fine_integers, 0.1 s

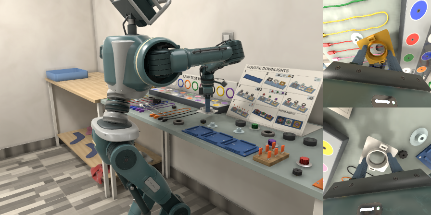R 435 33 56, 0 0 -100, -52 -86 -1, 55. L 345 614 98, -2 0 -100, 98 -19 -2, 54. Base. Camera -390 -1152 456, 41 87 -26, 90 -43 -3
43548,3275,5589,-30212,8425,-35,5462,34477,61384,9822,-24151,-19900,149,5443,0,0,0

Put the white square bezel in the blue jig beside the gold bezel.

41623,866,7842,-29681,10288,-13,4975,34471,61348,9827,-24151,-19896,153,4957,-14,-9,0
